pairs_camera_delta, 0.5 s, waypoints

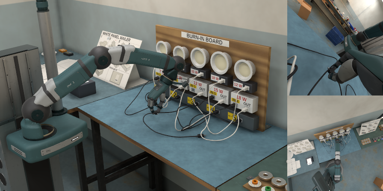R 56 71 1763, -2 87 48, -86 23 -45, 4, tips 15 32 125, 16 59 126, 7 45 65. Base. Camera 802, -5 -92 -38

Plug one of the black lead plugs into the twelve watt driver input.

position x=-17 y=-2 z=+0 rotation rx=+10.4 ry=-15.0 rz=-3.2 grip=-4 thumb thumb_x=+1 thumb_y=+10 thumb_z=-3 index index_x=+2 index_y=-10 index_z=-3 middle middle_x=+0 middle_y=+0 middle_z=-1 | base forward=+0 left=+0 turn_left=+0.0
